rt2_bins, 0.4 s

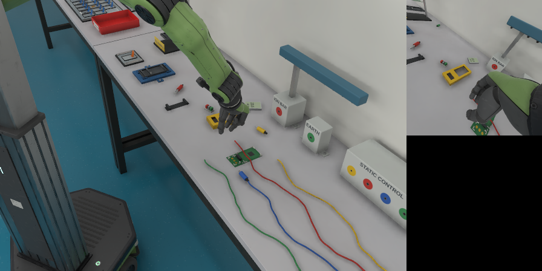R 180 -603 885, -11 22 -97, 94 -30 -17, 23, tips 15 27 124, 24 65 125, 6 65 125, -10 40 66. Base. Camera -715 -921 1635, 71 31 -64, 40 -92 0

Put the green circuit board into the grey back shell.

0 108 87 128 110 136 79 204 127 128 128 128 128 128 128 128 128 128 128 128 128 128 128
